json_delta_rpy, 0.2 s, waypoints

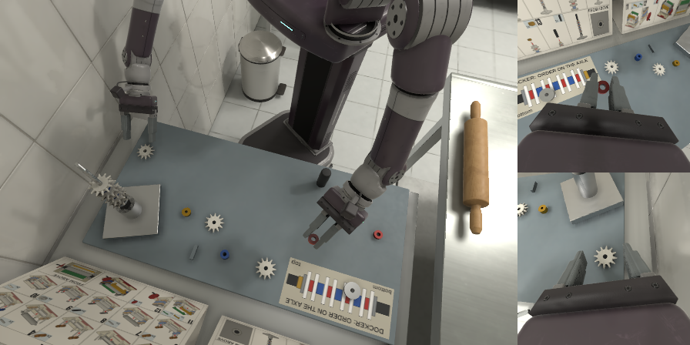R 583 -63 77, 51 54 -67, 72 -69 0, 67. L 393 489 162, 74 6 -67, 7 -100 -1, 23. Base. Camera 593 533 849, -26 -33 -91, -80 61 1

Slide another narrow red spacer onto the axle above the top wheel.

{"right": {"position": {"x": 0.2, "y": -1.0, "z": -0.2}, "rotation": {"roll": 0.1, "pitch": 0.1, "yaw": -0.2}}, "left": {"position": {"x": 58.5, "y": -73.4, "z": 41.4}, "rotation": {"roll": -0.2, "pitch": -0.3, "yaw": -8.2}, "grip": 0.20}, "base": {"forward": 0.2, "left": 0.8, "turn_left": 0.0}}
